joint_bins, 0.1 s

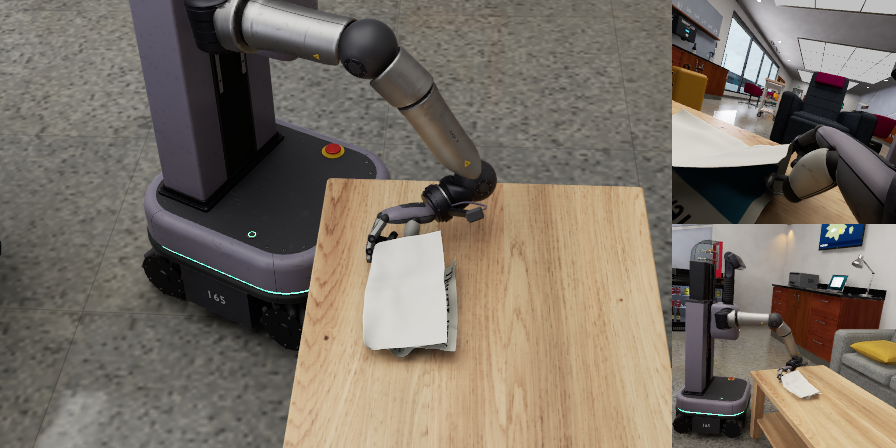R joints 100 1 13 73 -58 -98 -159, 433 -265 447, -3 -71 -70, -82 -39 42, 12, tips 14 24 104, 13 60 105, 5 37 62, -8 34 55. Torso joints 367. Camera 1109 -1379 1699, -42 61 -67, 85 53 -5

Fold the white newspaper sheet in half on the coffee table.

134 129 128 139 126 138 139 81 127 126 128 128 128 128 128 128 128 128 128 128 128
